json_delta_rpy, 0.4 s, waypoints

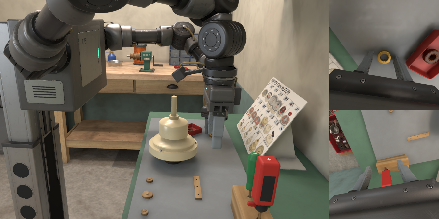R 530 -376 288, 0 0 -100, -4 100 0, 64. L 594 244 32, 0 0 -100, -84 54 0, 52. Base. Camera 463 -957 539, -7 95 -32, 100 8 2

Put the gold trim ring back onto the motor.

{"right": {"position": {"x": -0.3, "y": 0.0, "z": 0.1}, "rotation": {"roll": 0.0, "pitch": 0.1, "yaw": 0.0}, "grip": 0.59}, "left": {"position": {"x": -0.2, "y": -0.2, "z": -1.7}, "rotation": {"roll": 0.0, "pitch": -0.1, "yaw": 0.0}, "grip": 0.21}, "base": {"forward": -0.1, "left": 0.0, "turn_left": 0.0}}
